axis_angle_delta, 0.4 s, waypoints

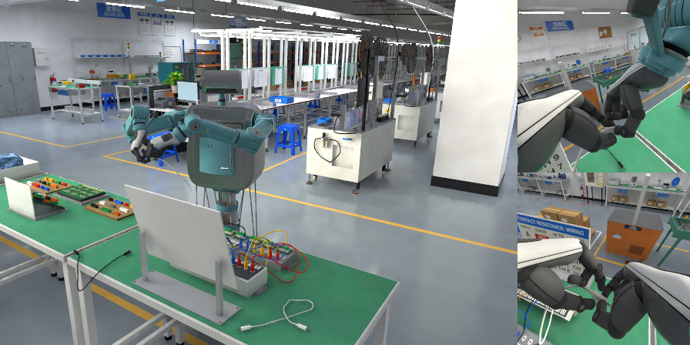R 596 -70 391, -10 58 -81, 91 -27 -31, 0, tips 18 36 106, 18 57 108, 6 45 62. L 603 -58 410, -14 -53 -84, -88 45 -14, 7, tips 15 -32 125, 15 -64 126, 7 -43 74. Base. Camera 1989 888 832, -90 -32 -28, -33 94 1

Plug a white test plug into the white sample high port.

right position: 0.0 0.0 0.0; gripper: 0.0; thumb: 0.1 1.6 -1.0; index: 0.4 -1.6 -1.2; middle: 0.0 0.0 0.0
left position: 0.0 0.0 0.0; gripper: 0.0; thumb: 0.0 -0.3 0.0; index: 0.1 0.9 0.0; middle: 0.0 0.0 0.0
base: 0.0 0.0 0.0
